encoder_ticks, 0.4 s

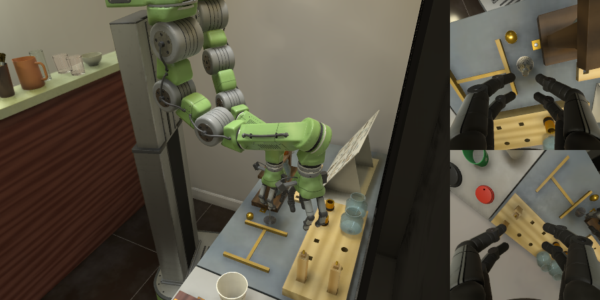R joints 25 -14 64 56 130 134 -13, 456 -377 230, 0 0 -100, -47 88 0, 60, tips 18 -38 146, 18 38 146, -18 38 146, -18 -38 146. L joints -51 17 -1 75 145 110 73, 354 -136 76, -1 1 -100, 53 85 0, 33, tips 18 24 146, 18 -24 147, -18 -24 147, -18 24 147. Torso joints 826. Base. Camera 410 -1109 878, -20 84 -51, 98 19 -6
2337,1889,2774,2685,3527,3575,1898,60,18,-38,146,18,38,146,-18,38,146,-18,-38,146,1471,2236,2032,2899,3692,3297,2881,33,18,24,146,18,-24,147,-18,-24,147,-18,24,147,826,0,0,2048

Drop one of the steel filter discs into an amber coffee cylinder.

2335,1888,2773,2687,3527,3573,1900,60,19,-38,146,18,39,146,-18,38,146,-18,-38,146,1471,2237,2028,2894,3703,3281,2888,33,18,25,147,18,-24,147,-18,-24,147,-18,24,147,826,0,0,2048
